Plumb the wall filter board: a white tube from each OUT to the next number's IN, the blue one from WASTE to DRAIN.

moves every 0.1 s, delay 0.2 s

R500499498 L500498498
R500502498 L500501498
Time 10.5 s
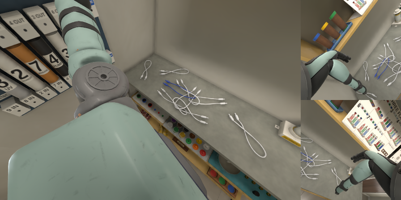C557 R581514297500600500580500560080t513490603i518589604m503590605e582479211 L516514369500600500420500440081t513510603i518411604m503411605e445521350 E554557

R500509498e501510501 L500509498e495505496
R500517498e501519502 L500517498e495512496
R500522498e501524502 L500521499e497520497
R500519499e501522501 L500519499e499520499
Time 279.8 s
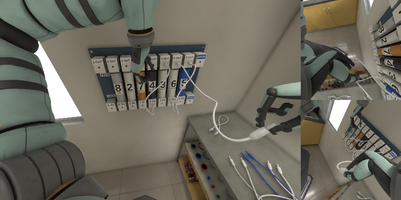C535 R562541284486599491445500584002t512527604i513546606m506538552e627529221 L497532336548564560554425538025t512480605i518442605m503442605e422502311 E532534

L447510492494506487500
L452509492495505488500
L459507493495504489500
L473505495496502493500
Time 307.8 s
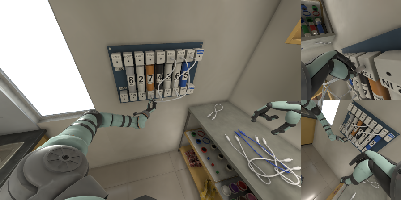C535 R596566306479598494454495589027t512512605i513567606m505537562e630549223 L504608406512429569423449462001t510471604i517456604m503459605e432585331 E532534

hold
L494498512
hold
hold
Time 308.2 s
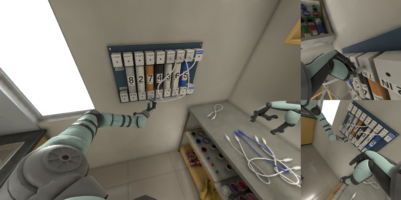C535 R596566306479598494454495589027t512512605i513567606m505537562e629549224 L503608406512429569423449462001t509471604i517456604m503459604e432585332 E532534

L496498509
hold
hold
hold
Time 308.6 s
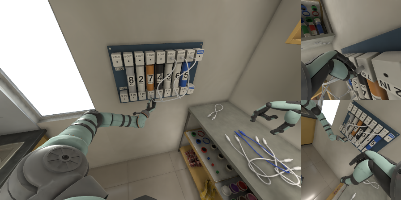C535 R596566306479598494454495589027t512512605i513567606m505537562e630549223 L503608406512429569423449462001t510471604i517456604m503459605e432585331 E532534

hold
L497498505
L499498501
L499498500
L499498499
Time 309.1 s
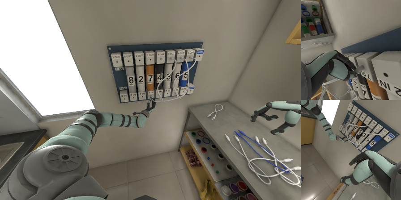C535 R596566306479598494454495589027t512512605i513567606m505537562e630549223 L503608406512429570423449462001t510471604i517456605m503459605e431585331 E532534

L499498498t503495499i500498500m500497500
Lt503502500i500491501m500489501
Lt502508500i500487501m500485500
Lt502509500i500488501m500487500
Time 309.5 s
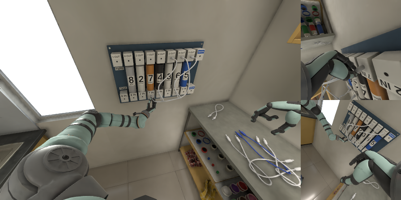C535 R596566306479598494454496589027t512512605i513567606m505537562e630549221 L503608404512430570423449462002t511471605i517455605m503458605e431584329 E532534

hold
Lt500503500i500498500
hold
L499500497501500500500
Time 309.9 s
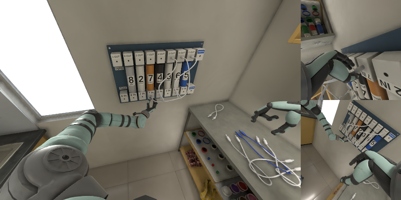C535 R596566305479598494454496589027t512512605i513567606m505537562e630549221 L503608404512430570423449462024t513479605i517442606m503443605e431584329 E532534

L498508490502502501500
L496516483502504501500
L496517476503504501500
L498516471503504501500
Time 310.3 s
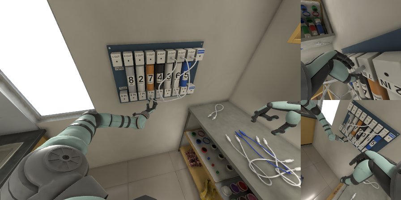C535 R596566305479598494454496589027t512512605i513567606m505537562e630549221 L503610403513429569423449462025t513480605i517442606m503442605e431585329 E532534

L501513465503505501500
L503509459503505501500
L505505455503505502500e492504494
L506503455503505502500e493502495
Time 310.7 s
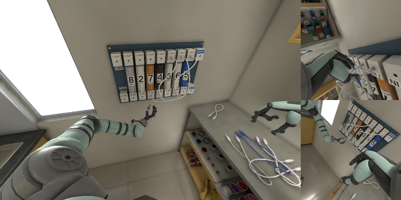C535 R596566305479598494454496589027t512512605i513567606m505537562e630549221 L502618390519426565421449466025t513480605i517442606m503442605e428590325 E532534

L507501455504505501500e494504494
L506501457504505501500
L504499474
L501499491
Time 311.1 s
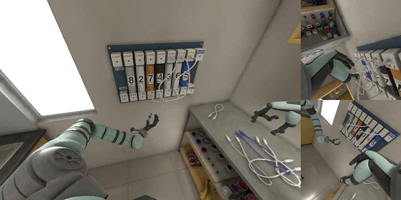C535 R596566306479598494454496589027t512512605i513567606m505537562e630549221 L505620370525424560420448469025t513480605i517442606m503442605e424592322 E532534

hold
hold
hold
hold
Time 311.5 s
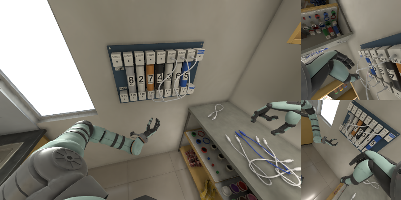C535 R596566306479598494454496589027t512512605i513567606m505537562e630549221 L507620364527424558420449470025t513480605i517442606m503442605e423593321 E532534

E492501
E468505
E437509
E413512
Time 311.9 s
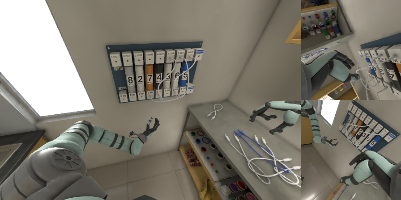C535 R594566307479598494452496588027t512512605i513567606m505537562e630549223 L504620364526423559420449469025t513480605i517442606m503442605e421593320 E531534

E408513
E424511
E453507
hold
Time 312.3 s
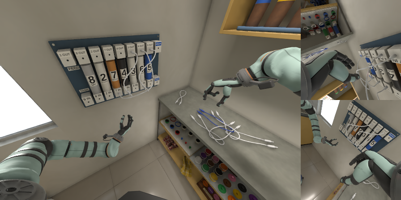C538 R561565335483598487425496566027t512512605i513567606m505537562e624548268 L457619356504423564436449443025t513480605i517442606m503442605e394591286 E511537

hold
hold
hold
hold
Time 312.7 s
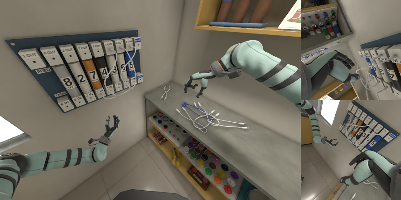C539 R548565341485598485418496557027t512512605i513567606m505537562e618547282 L442619350497423564443449436025t513480605i517442606m503442605e388591273 E504538

hold
B501499502
B508494509
B518486521
B529479533
B539473543
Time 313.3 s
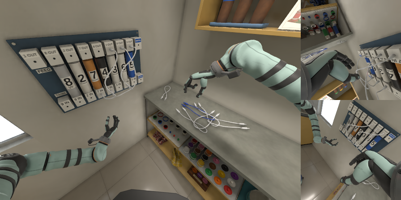C539 R548564341485598485418496557027t512512605i513567606m505537562e619547284 L442618351497423564443449436025t513480605i517442606m503442605e389591275 E504538

B546468549
B548466553
B548467553
L497498498500500500500 B545470550
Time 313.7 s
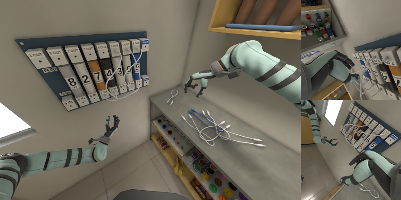C539 R549565342485598485418496557027t512512605i513567606m505537562e618548284 L442618351497423564443449436025t513480605i517442606m503442605e389591275 E504538

B538474543
B529479533
B519486521
B508494509
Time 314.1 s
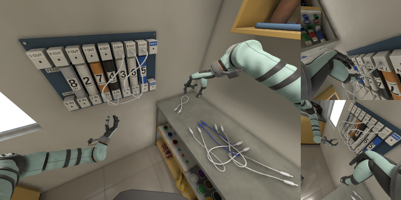C540 R547565340484598485418496557027t512512605i513567606m505537562e617547281 L441619350497424565443448436025t513480605i517442606m503442605e386591272 E504538

hold
hold
L498499498
hold
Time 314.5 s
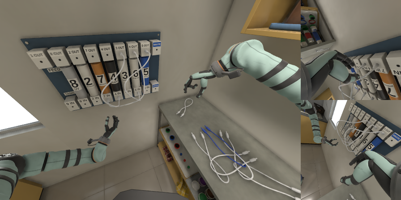C540 R548565340484598485418496557027t512512605i513567606m505537562e617547280 L441618349497424564443448436025t513480605i517442606m503442605e386591272 E504538

hold
hold
hold
hold
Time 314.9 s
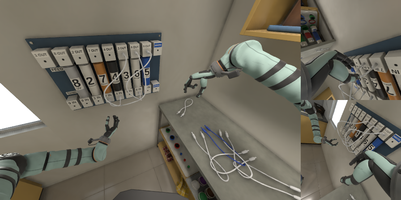C539 R548565341485598485418496557027t512512605i513567606m505537562e618547283 L442619351497424564443448436025t513480605i517442606m503442605e388591274 E504538

hold
hold
L501500501499500500500
L503501505496501499500
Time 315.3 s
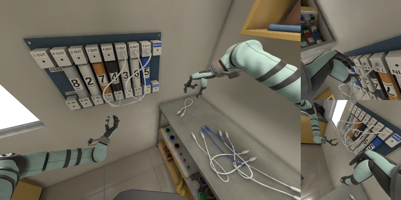C539 R548565341485598485418496557027t512512605i513567606m505537562e618547282 L442619350497424564443448436025t513480605i517442606m503442605e388591273 E504538

L504504509491503498500
L506507511486504497500e498495502
L510508513482506496500e498495502
L514510512479508496500e498492505
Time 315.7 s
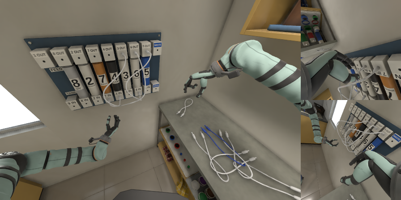C539 R548565341485598485418496557027t512512605i513567606m505537562e618547282 L443620353497428570441445441025t513480605i517442606m503442605e388590274 E504538

L518511510475510495500e498489506
L524511506472513494500e497487506
L529509499470516493500e497486507
L533506490469519492500e497486507
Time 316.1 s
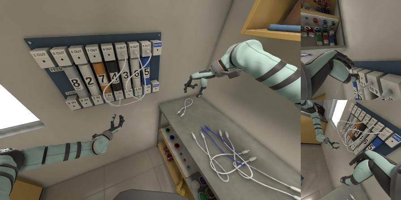C539 R548565341485598485418496557027t512512605i513567606m505537562e618547282 L449626359502454589431435468025t513480605i517442606m503442605e387587276 E504538

L535500481470521493500e497485506
L533496471473524496500
L529492463477528498500e496488501
L524487458482530498500e496493499
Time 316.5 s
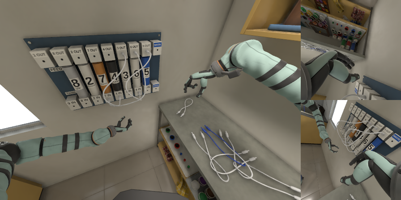C539 R548565341485598485418496557027t512512605i513567606m505537562e618547282 L464631356525496597422440518025t513480605i517442606m503442605e386581278 E504538

L520481456485530496500e496493499
L516476455487530494500e497494499
L512471457489528492500e498494499
L508470460490525491500
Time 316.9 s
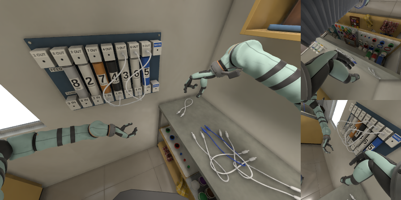C539 R548565341485598485418496557027t512512605i513567606m505537562e618547282 L476627338564520574438455565025t513480605i517442606m503442605e383575278 E504538

L504471465492522492500
L501474472494518492500
L499479478495513493500
L499486485497509495500
